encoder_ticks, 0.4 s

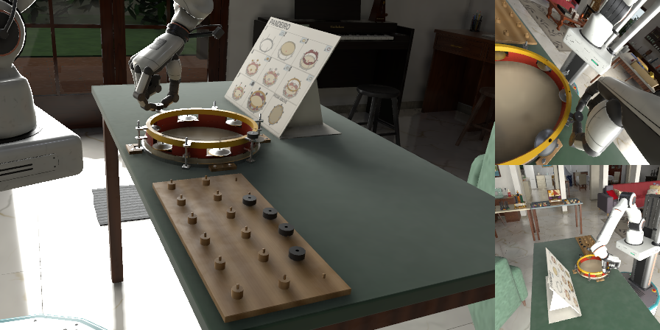R joints -18 39 91 -26 104 155, 492 152 55, 0 1 -100, -99 -12 0, 11, tips 20 43 154, 27 87 156, 9 64 89, -14 61 79, -31 59 72. Torso joints 489. Base. Camera -146 -936 426, 61 69 -38, 76 -64 6
1840,2488,3087,1757,3236,3817,11,20,43,154,27,87,156,9,64,89,-14,61,79,-31,59,72,489,0,0,2048

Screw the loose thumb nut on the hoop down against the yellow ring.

1741,2454,3145,1572,3189,3589,14,22,41,154,26,91,156,9,62,95,-14,61,83,-30,57,76,489,0,0,2048
